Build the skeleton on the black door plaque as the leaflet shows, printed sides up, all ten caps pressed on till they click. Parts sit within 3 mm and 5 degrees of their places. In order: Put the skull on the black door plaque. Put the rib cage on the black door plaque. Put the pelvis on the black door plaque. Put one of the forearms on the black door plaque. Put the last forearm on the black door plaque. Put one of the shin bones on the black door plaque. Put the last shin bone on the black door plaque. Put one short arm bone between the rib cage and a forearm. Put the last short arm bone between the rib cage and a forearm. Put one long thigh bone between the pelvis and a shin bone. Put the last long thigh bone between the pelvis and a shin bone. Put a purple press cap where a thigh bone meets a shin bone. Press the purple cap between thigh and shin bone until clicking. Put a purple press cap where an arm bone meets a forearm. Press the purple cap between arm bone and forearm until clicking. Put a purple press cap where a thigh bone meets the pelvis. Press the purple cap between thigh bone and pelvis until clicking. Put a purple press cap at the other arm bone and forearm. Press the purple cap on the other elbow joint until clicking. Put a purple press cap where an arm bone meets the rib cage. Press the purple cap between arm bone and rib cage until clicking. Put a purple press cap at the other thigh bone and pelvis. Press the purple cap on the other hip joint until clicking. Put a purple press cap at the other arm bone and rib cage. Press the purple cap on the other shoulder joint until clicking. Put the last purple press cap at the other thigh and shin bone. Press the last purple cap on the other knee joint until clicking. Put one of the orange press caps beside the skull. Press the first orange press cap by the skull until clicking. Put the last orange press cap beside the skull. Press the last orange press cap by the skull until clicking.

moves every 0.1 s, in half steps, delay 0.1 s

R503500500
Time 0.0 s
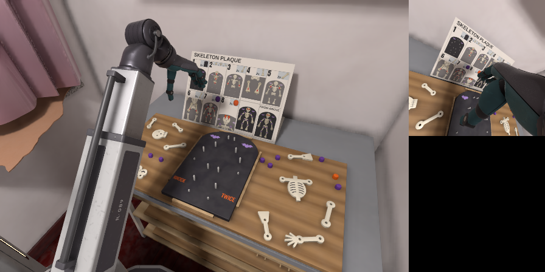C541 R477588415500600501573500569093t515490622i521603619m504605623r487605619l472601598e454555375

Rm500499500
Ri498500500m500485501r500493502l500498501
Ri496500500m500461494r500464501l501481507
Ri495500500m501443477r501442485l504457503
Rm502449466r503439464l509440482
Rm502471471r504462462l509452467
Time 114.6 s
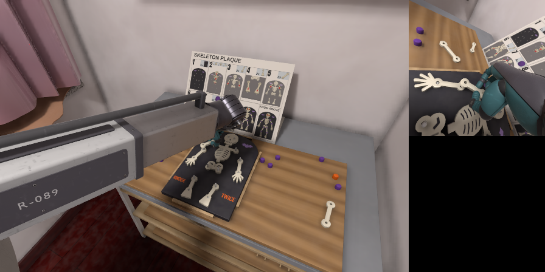C541 R497638403499600495462505593000t518536604i519559604m507532574r492529567l483531560e494582364

R503506500
R501506498
hold
R500502500
hold
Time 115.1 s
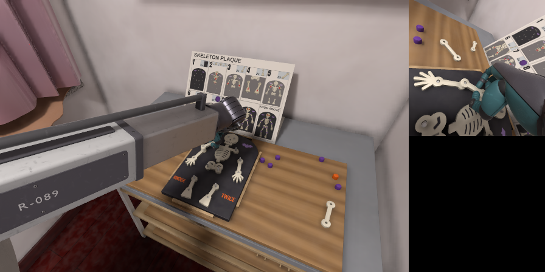C541 R497640403500600495462505593000t518536604i519559604m507532574r492529567l483531560e495583364

hold
hold
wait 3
R503506500
R503512500
R501512498
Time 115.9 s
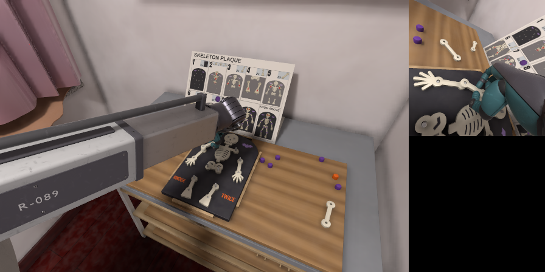C541 R498640403499600495462505593000t518536604i519559604m507532574r492529567l483531560e495583364

R500506500
hold
hold
hold
Rt501502499i500498499r500500499
Rt500500499i500499500r500499500l501500500
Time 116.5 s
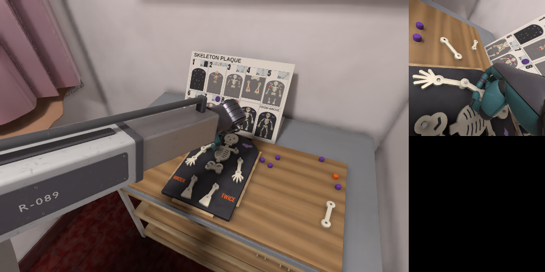C541 R498642403499600495462505593000t518536604i519559604m507532574r492529567l483531560e495585364

Rt500499500i500501500r499500500l499500500
Rr500500499l499500500
Rt500499500i500501500r500501500l501500500
Rt500498500i500502500l501500500
Rt500494500i500505501m500500501l501500501
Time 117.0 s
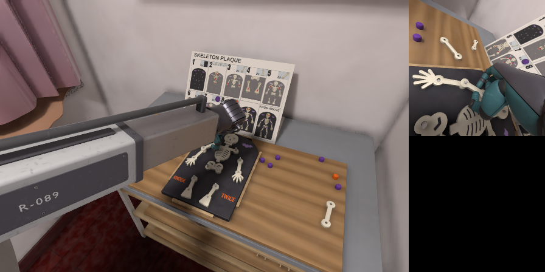C541 R497642403499600495462505593000t518535604i519560604m507532574r492529568l482531559e495585364

Rt500494500i499505501m500501506r500500503l500500504
Rt500497500m499503509l500499506
R501496498m499503509r500501503l500501508
R501490498m500502506r499501503
R503482500m500501503r499501503l500502504
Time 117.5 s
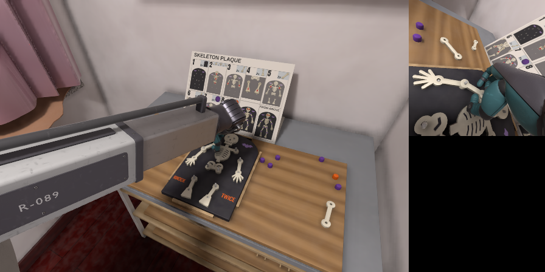C541 R497642403500600495462505593006t518529604i518565605m506535583r492530572l482530565e494585364

R503474500m500501502r499501503l500502504
R502470501500502500500r500501502l500501502
R499476502500504500500r500500502l500501502
R493486507500508500500
R484494516500518500500l501500502
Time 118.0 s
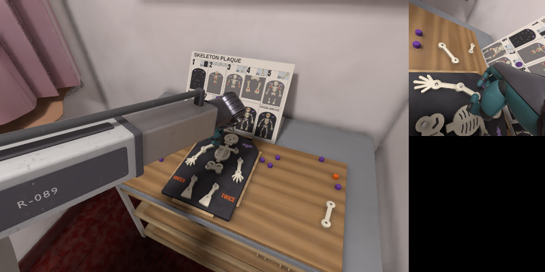C541 R497636403500600495464505593006t518530604i518565605m506536586r491532577l481532569e494579364

R473496527501530498500l501500501
R463498538503542500500
R455498546503552500500
R449500550504558498500
R447500553502560497500
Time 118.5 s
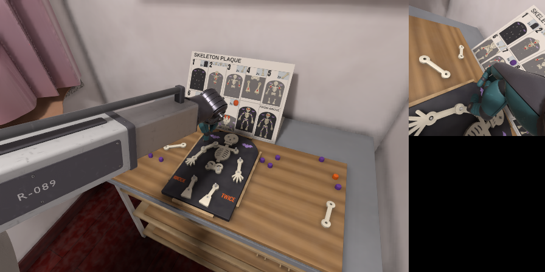C541 R489635411498600496493504600006t518530604i518565605m506536586r491531578l482532570e480578367

R447498553502560497500
R447498553504560498500
R445500552504562498500
R445506552502560497500
R448520551501558496500
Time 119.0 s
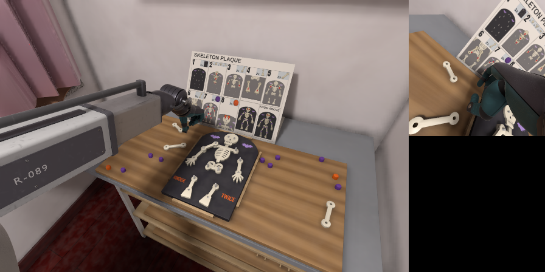C541 R475635425498600499547502588006t518530604i518565605m506536586r491531578l482532570e456579378

R455530546502552497500
R463530538502542497500
R476524527501530498500
R487516515501518498500
R495508506500508500500
